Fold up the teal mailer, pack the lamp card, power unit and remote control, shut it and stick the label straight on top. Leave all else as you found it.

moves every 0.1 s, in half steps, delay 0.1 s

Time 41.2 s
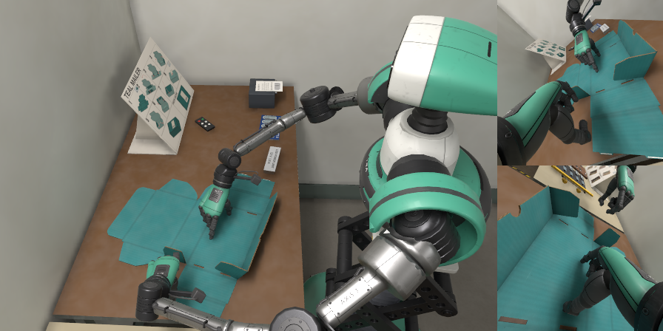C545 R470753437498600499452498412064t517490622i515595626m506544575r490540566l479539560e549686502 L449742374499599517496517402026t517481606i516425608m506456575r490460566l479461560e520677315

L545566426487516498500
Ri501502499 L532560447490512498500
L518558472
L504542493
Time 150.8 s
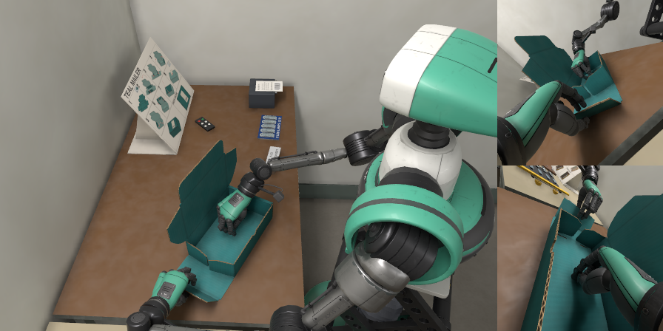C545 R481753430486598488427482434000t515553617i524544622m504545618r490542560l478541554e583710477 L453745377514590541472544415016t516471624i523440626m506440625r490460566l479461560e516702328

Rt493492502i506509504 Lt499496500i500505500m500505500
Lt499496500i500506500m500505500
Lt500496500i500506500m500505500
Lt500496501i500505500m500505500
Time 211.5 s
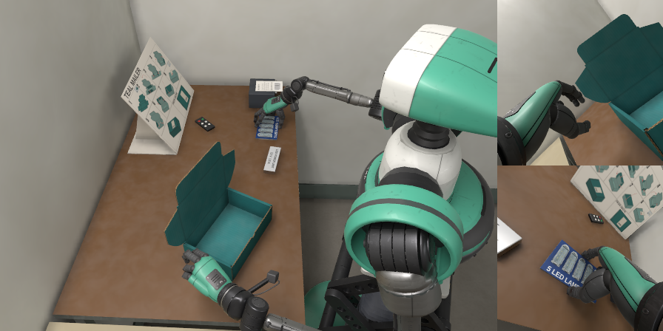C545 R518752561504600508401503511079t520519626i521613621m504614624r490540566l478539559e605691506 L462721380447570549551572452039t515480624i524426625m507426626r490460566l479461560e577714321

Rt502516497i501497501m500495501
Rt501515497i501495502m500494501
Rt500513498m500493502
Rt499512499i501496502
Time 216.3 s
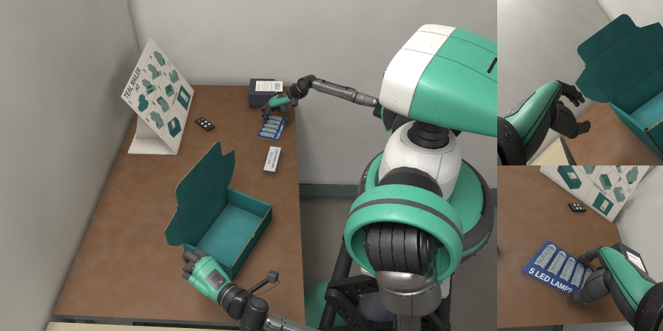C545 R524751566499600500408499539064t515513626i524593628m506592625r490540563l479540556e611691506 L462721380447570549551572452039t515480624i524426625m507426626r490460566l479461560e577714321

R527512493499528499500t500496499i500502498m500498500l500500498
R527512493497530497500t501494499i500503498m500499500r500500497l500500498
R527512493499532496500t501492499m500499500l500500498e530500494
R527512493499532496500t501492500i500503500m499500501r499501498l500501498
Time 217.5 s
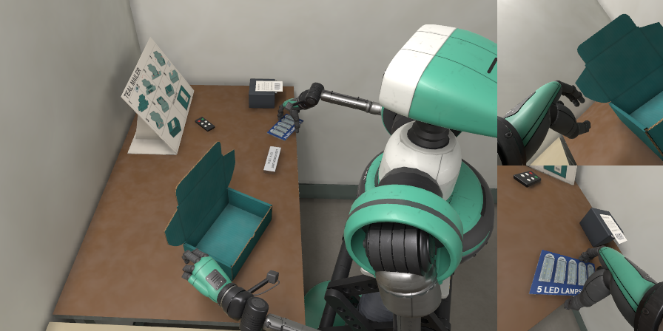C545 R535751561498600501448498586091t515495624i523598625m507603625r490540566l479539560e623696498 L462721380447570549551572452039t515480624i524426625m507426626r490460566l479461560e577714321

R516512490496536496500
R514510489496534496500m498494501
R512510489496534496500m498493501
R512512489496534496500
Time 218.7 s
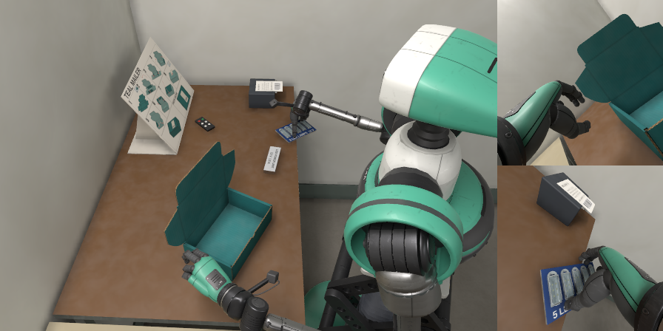C545 R540751556499600501514499599089t514494624i523598625m505597625r490540566l479539560e613706490 L462721380447570549551572452039t515480624i524426625m507426626r490460566l479461560e577714321

R500512492496520498500t501502501
R500512494m501496501
Rt502503501
Rm501496501
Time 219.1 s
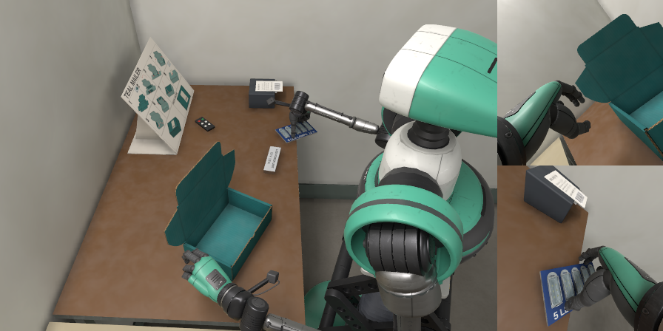C545 R540751556499600501522499597089t514494624i523598625m506597626r490540566l479539560e610707490 L462721380447570549551572452039t515480624i524426625m507426626r490460566l479461560e577714321

Rm500497500
R499510496499500499500t502503501
R499506496501500499500
R494506497
R489506500t502503500
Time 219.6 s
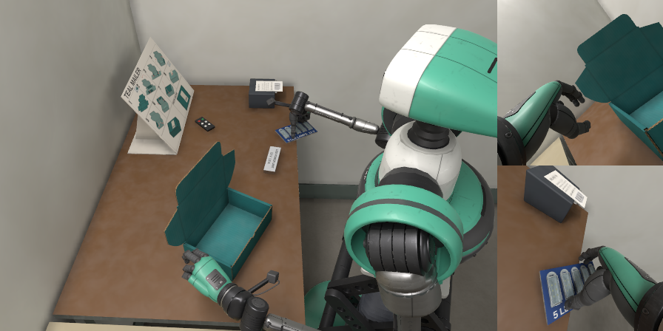C545 R540751555500600502522498597088t515495625i523598625m506598625r490540566l479539560e610707489 L462721380447570549551572452039t515480624i524426625m507426626r490460566l479461560e577714321

R486506500
R486506500m501498500
R487506501
R486506503
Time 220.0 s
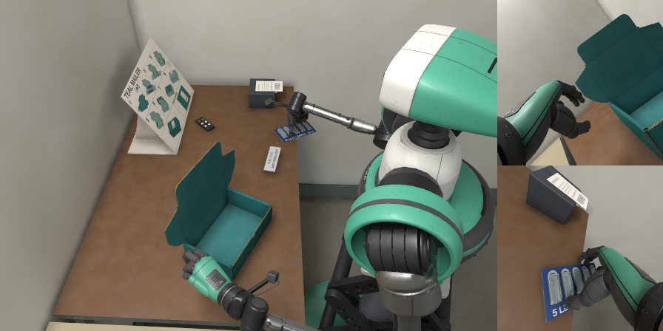C545 R538751556500600503523498597086t516496624i523598625m505596625r490540566l479539560e608707490 L462721380447570549551572452039t515480624i524426625m507426626r490460566l479461560e577714321

R486506503m501500501
R484506501t501500501m501501501
R484504501m500502500
R486504500m500502499
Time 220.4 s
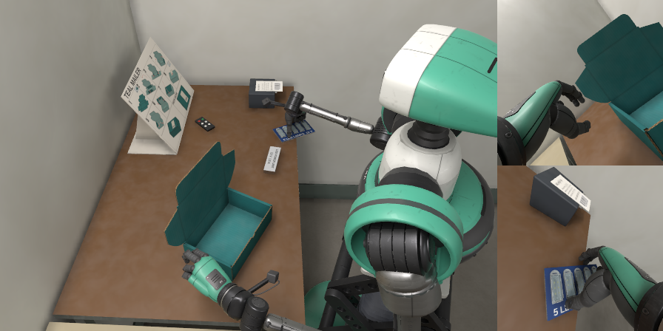C545 R535751556500600502522498597086t514496625i523598625m507596626r490540566l479539560e605706490 L462721380447570549551572452039t515480624i524426625m507426626r490460566l479461560e577714321

R492504500
Rt503500500m500501500
hold
hold
R497506500496500501500
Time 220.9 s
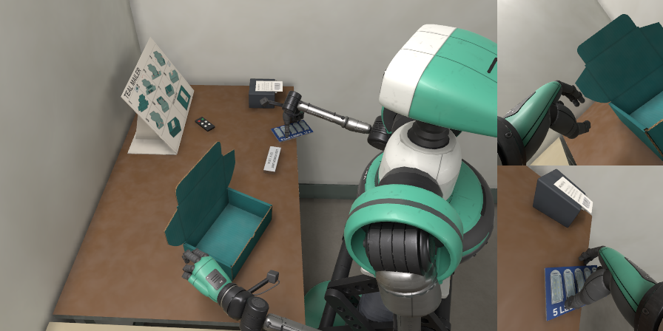C545 R534751557500600502522499597088t515495625i523598625m507598625r490540566l479539560e604706490 L462721380447570549551572452039t515480624i524426625m507426626r490460566l479461560e577714321

R497508500493502501500t503501499
R499508499493508501500
R499506499496516498500
R501504499499522499500t502500500
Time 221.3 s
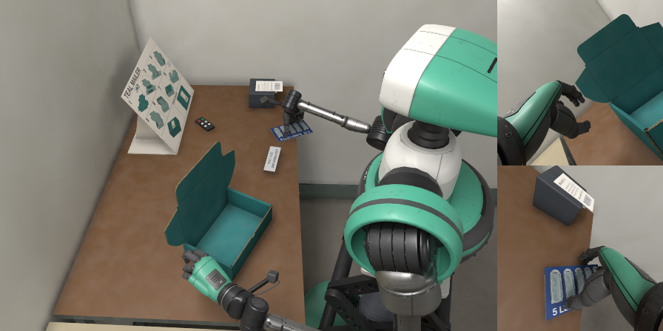C545 R534752557498600498526503597088t516496624i523598625m507599625r490540566l479539560e602706490 L462721380447570549551572452039t515480624i524426625m507426626r490460566l479461560e577714321

R501504499499524499500
R503504497499524499500t500500501m499499500
R502504496499522499500
R502504496499522499500t499500501
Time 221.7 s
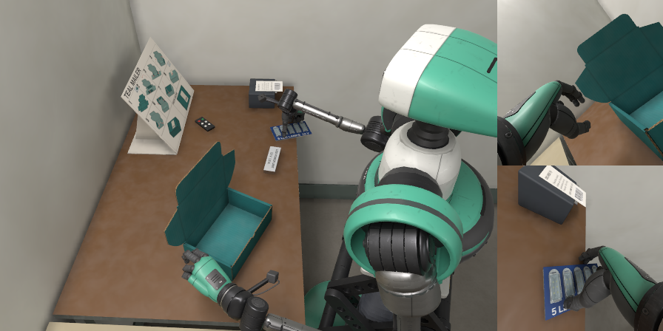C545 R534752556499600498541502591089t516495624i523598625m507599625r490540566l479539560e598707489 L462721380447570549551572452039t515480624i524426625m507426626r490460566l479461560e577714321

R500504494499522499500m499499500e479496501
R499504496499524499500t500501500
R500504497500522500500
R499504496500522500500t502502500m499499500
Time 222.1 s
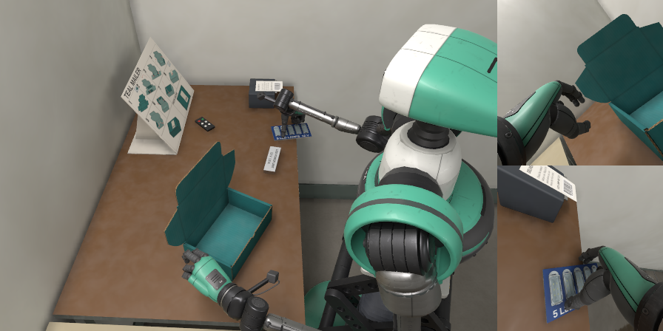C545 R535752556498600498555503584089t514494624i523598625m506599625r490540566l479539560e594706489 L462721380447570549551572452039t515480624i524426625m507426626r490460566l479461560e577714321

R500504494499520499500
R499504496499514499500
hold
Rt503503501m499499501
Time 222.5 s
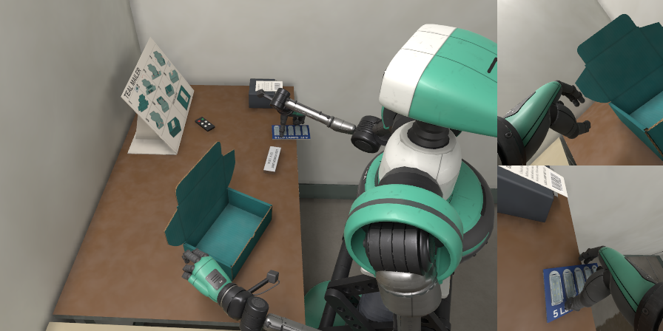C545 R535752555498600498564503577089t514494624i523598625m506599625r490540566l479539560e591706489 L462721380447570549551572452039t515480624i524426625m507426626r490460566l479461560e577714321

hold
hold
R503504497m500499500
R507504499t503503501
R510504499
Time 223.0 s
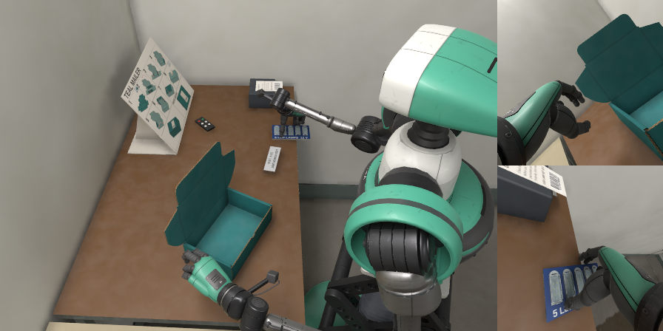C545 R535752555498600498564503577089t516494624i523598625m506599626r490540566l479539560e592706489 L462721380447570549551572452039t515480624i524426625m507426626r490460566l479461560e577714321

R510504499t502504501m500499500
hold
Rt499504501
Rt498505501
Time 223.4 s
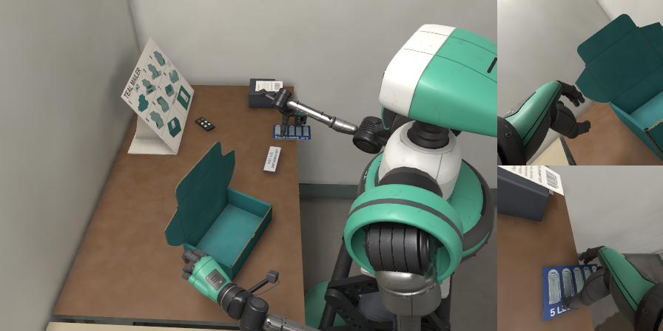C545 R536752555497600498564503577089t518494625i523598625m506598625r490540566l479539560e593706488 L462721380447570549551572452039t515480624i524426625m507426626r490460566l479461560e577714321

hold
R500500500t497502501i500503500m500503500
R501488499t497498500i500506500m500507500
R501476499500498497500t497497499
R504474499501490499500t498496499
R507480496501480499500t500497499m500501500
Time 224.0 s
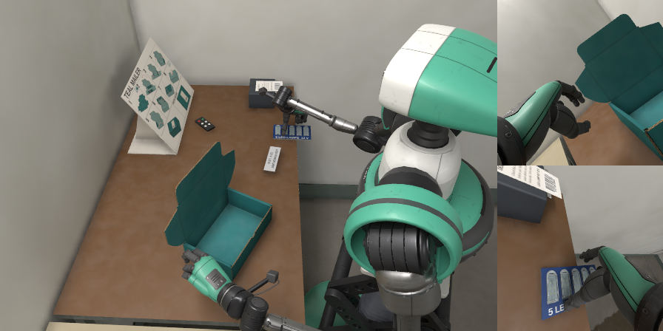C545 R537748555498600498562502578096t514491624i524604625m506605626r490540566l479539560e594706489 L462721380447570549551572452039t515480624i524426625m507426626r490460566l479461560e577714321

R513490493500470497500
R517496492500462497500
R519500490500458497500
R517500492502460496500
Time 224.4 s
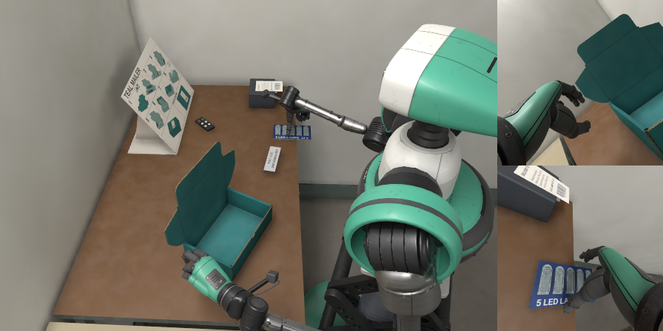C545 R540747553501600499541501591096t515490623i524604625m506605626r490540566l479539560e604707489 L462721380447570549551572452039t515480624i524426625m507426626r490460566l479461560e577714321

R517500492502462496500
R517502492500462497500e556490507
R514504492500466497500e549488508
R511506495500474497500
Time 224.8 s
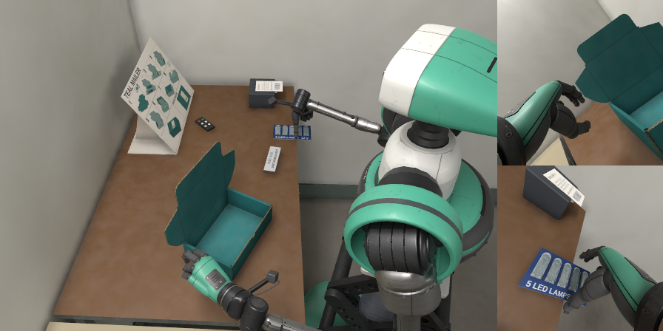C545 R543748552504600500516499599096t515490623i524604625m506605626r490540566l479539560e615706490 L462721380447570549551572452039t515480624i524426625m507426626r490460566l479461560e577714321

R507510496499484499500
R503514497500492500500
R500514500500496500500
R500516500
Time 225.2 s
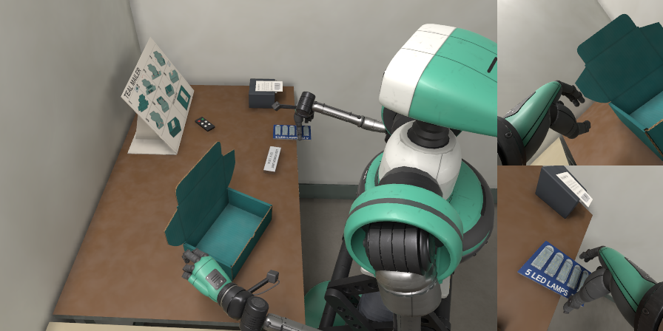C545 R544750551505600500508499600096t515490623i524604625m506605626r490540566l479539560e618705490 L462721380447570549551572452039t515480624i524426625m507426626r490460566l479461560e577714321

R500516500
R500518500
R500516500
R501516499
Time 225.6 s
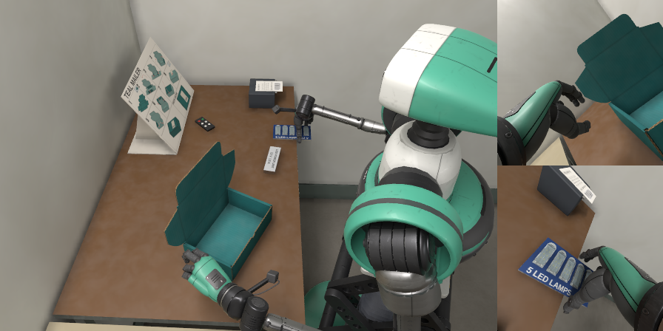C545 R544754551505600500507500600096t515490623i523604625m506605626r490540566l479539560e618706489 L462721380447570549551572452039t515480624i524426625m507426626r490460566l479461560e577714321

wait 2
Ri501500500
hold
Rt500505501i501495501m500498500
R497496500t500507501i500493501m500496500
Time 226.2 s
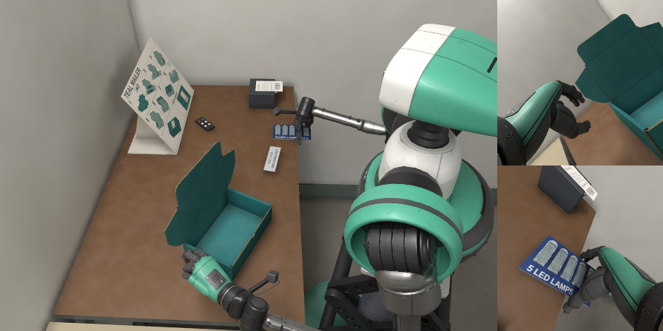C545 R545755551505600500508500600096t515490624i524603625m506605626r490540566l479539560e618706489 L462721380447570549551572452039t515480624i524426625m507426626r490460566l479461560e577714321

R496494501m500496500
Ri500495500m500496500
Ri501496500m500496500
Rt500498500i501496500m500496500
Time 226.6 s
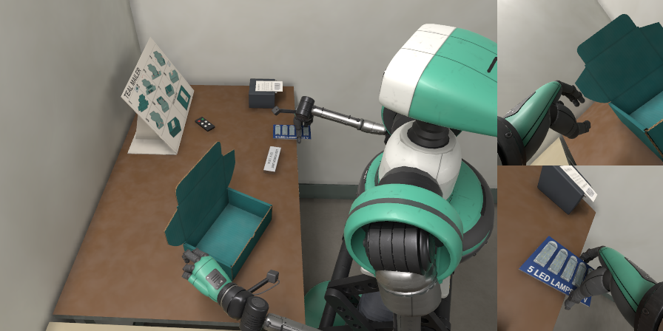C545 R544754551505600500508500600088t515496624i523597625m506600625r490540566l479539560e617706489 L462721380447570549551572452039t515480624i524426625m507426626r490460566l479461560e577714321

R499498499t500496500i501500500m500495500
Rm500495500
Rm500495500
Rm500495500
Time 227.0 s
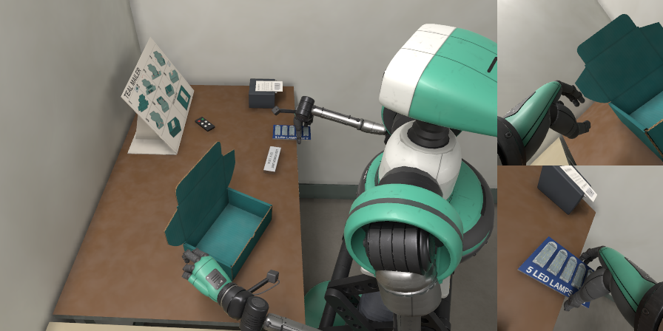C545 R544754551505600500508500600088t515492624i523597625m506594625r490540566l479539560e617706489 L462721380447570549551572452039t515480624i524426625m507426626r490460566l479461560e577714321

Ri501500500m500495500
Rm500495500
Rt500503501i501498501m500499500
Rt500512503i501494501m500496500r500500498l500500498
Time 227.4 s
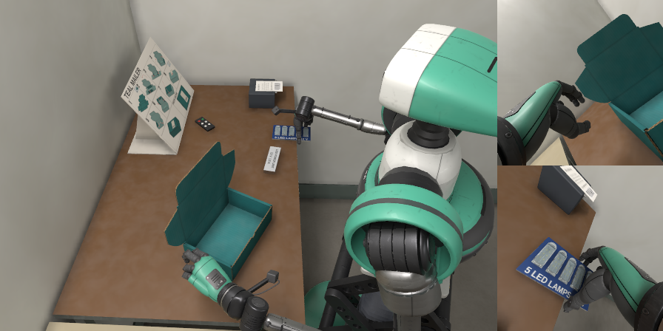C545 R544754551505600500508500600088t515491624i523597625m506590626r490540566l479539560e617706489 L462721380447570549551572452039t515480624i524426625m507426626r490460566l479461560e577714321

Rt500521503i500490501m500493499r500500497l501500497
R500498500t500522503i500489501m500490499
R500496500m500487499r500500497l501501497
R500490500t500517502m500486498r500500497
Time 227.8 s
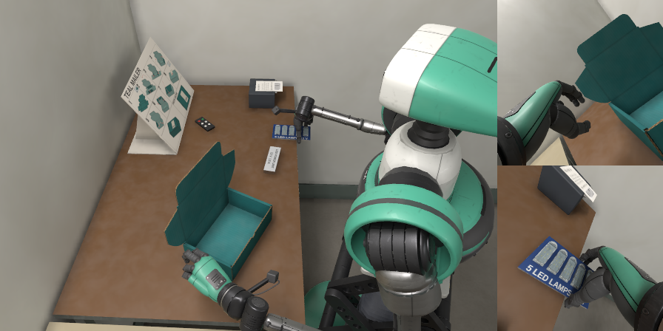C545 R544754551505600500508500600081t515497625i522593626m506592626r490540563l479539557e617706489 L462721380447570549551572452039t515480624i524426625m507426626r490460566l479461560e577714321

R497486500l501500498
R492486500t499517502r500500497l500500498
R486488500
R482488501m500487499r500501497l500500498
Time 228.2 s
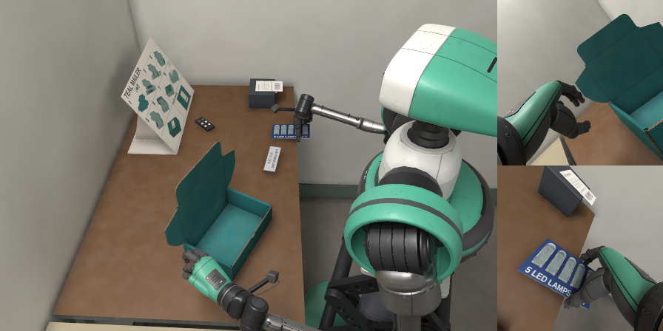C545 R543751551505600500507500600081t515496625i523592626m506591625r490540560l479540554e616706489 L462721380447570549551572452039t515480624i524426625m507426626r490460566l479461560e577714321

R473486501
R470486501r500501498l500501498
R477490500
hold
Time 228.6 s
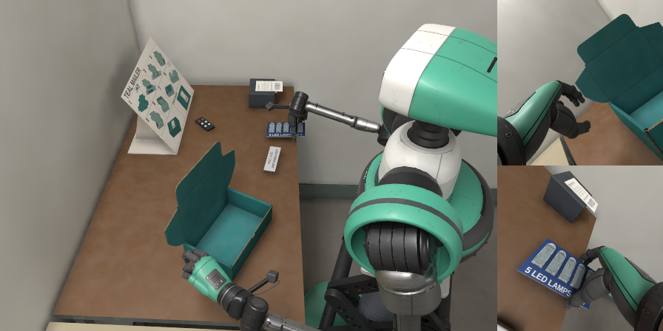C545 R537749551505600500508500600081t515496625i523592626m506591625r490541557l478540552e611706491 L461721380447570549551572452039t515480624i524426625m507426626r490460566l479461560e577714321

Rr500501499l500501499
hold
R499496501
R484482501r499502499
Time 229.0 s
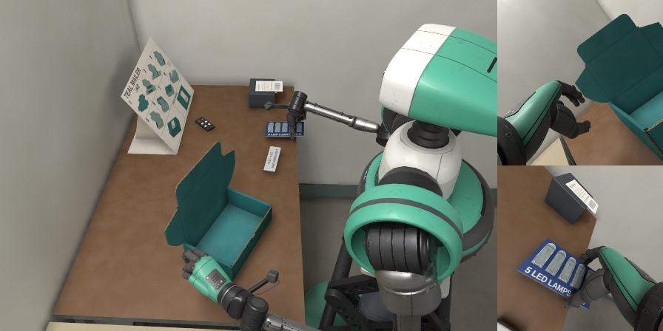C545 R537749552505600500508500600081t515496625i523592626m506591625r490542556l478541551e611706491 L462721380447570549551572452039t515480624i524426625m507426626r490460566l479461560e577714321

R470466501
R462456501
R462458498500498500500
R468462489500492500500
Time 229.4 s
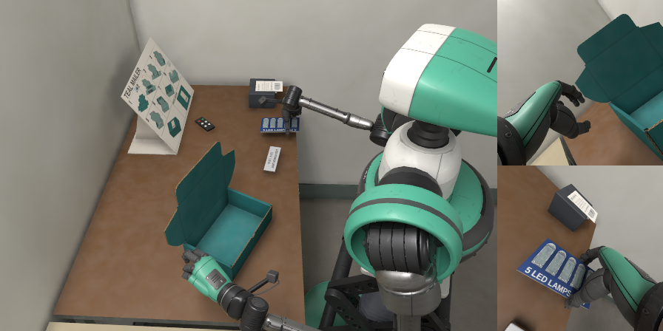C545 R530741552505600500507500600081t515496625i523592626m506591625r490543556l478541551e604705493 L461721380447570549551572452039t515480624i524426625m507426626r490460566l479461560e577714321

R476470478500486500500
R485476464500480503500
R491484453500474503500e528500501
R494488448499470501500
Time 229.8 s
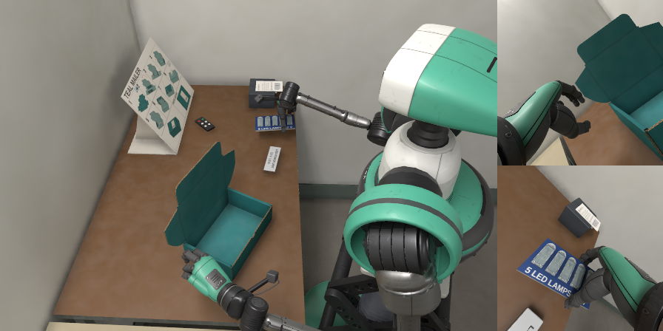C545 R526736545504600501494499600081t515496625i523592626m506591625r490543556l478541551e606704493 L462721380447570549551572452039t515480624i524426625m507426626r490460566l479461560e577714321

R495488446500470500500
R495488446499470501500
R495490446499468501500
R497490448499468501500
